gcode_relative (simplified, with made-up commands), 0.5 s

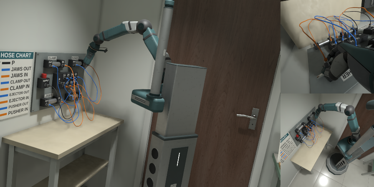R 661 271 380, 82 -16 -56, -38 57 -72, 0, tips 17 34 106, 19 58 109, 6 37 72. Base. Camera -1251 1144 602, 79 -58 -18, -56 -81 15

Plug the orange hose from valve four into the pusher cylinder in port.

G91 G1 X4.7 Y4.3 Z1.0 A0.0 B0.0 C0.0 S0.5
M100 (thumb) 0.9 8.9 -6.0
M100 (index) 1.4 -5.6 -4.9
M100 (middle) 0.9 4.2 -1.0
